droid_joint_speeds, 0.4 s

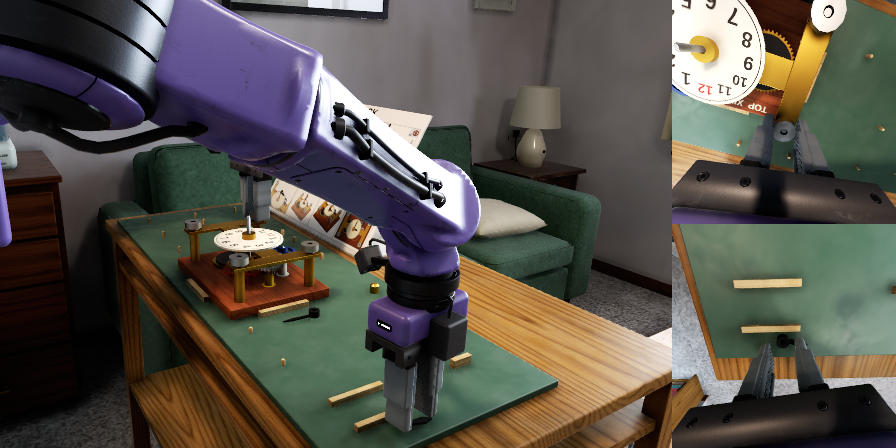R joints 140 72 16 103 78 74 -101, 447 -448 832, 0 0 -100, 99 16 0, 28. L joints 117 19 51 91 -41 -73 85, 518 77 894, 0 0 -100, -13 99 0, 27. Torso joints 714. Base. Camera 109 -820 1179, 52 80 -30, 84 -54 3

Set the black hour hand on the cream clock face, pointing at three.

[-0.07, -0.01, 0.02, -0.02, 0.01, -0.06, 0.02, 0.70, -0.28, 0.17, 0.37, 0.01, -0.23, -0.32, -1.74, 1.00, -0.001, 0.000, 0.000, 0.000]
